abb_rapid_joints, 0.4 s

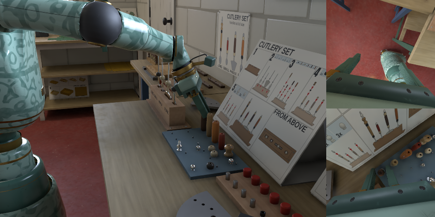R joints 92 37 -103 83 79 -77 -76, 636 -270 72, 43 -19 -88, -42 -91 -1, 29. L joints 134 69 -128 127 -111 96 -156, 387 317 190, 0 0 -100, 0 -100 0, 110. Torso joints 303. Base. Camera 295 -1134 402, 22 92 -33, 97 -24 -1
T_ROB_R: MoveAbsJ [92.1,37.4,-103.3,82.9,79.2,-76.9,-76.2], vmax, fine, tool0;
T_ROB_R: g_MoveTo 28.9;
T_ROB_L: MoveAbsJ [134.3,69.2,-127.5,126.6,-111.5,95.9,-156.3], vmax, fine, tool0;
T_ROB_L: g_MoveTo 110.0;
Set_torso [302.8];
Set_base [0.0,0.0,0.0];

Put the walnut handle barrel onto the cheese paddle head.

T_ROB_R: MoveAbsJ [89.6,36.4,-103.6,80.7,76.6,-74.3,-76.6], vmax, fine, tool0;
Set_base [0.0,0.1,0.0];
